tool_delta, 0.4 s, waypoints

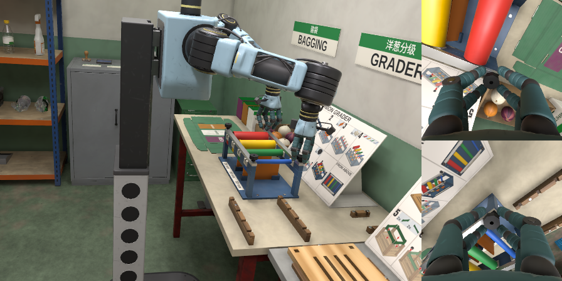R 353 466 1175, 0 100 0, -45 0 -89, 17, tips 19 -17 131, 19 16 131, -19 17 131, -19 -16 131. L 283 465 1487, 0 100 0, -58 0 81, 17, tips 19 17 131, 19 -17 131, -19 -17 131, -19 17 131. Base. Camera 620, 3 35 94, 100 -10 0

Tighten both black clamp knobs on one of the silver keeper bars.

R499500500500500505489t500506500i500495500m500495500r500505500 L501499500500500505488t500493500i500505500m500505500r500495500 B500500500
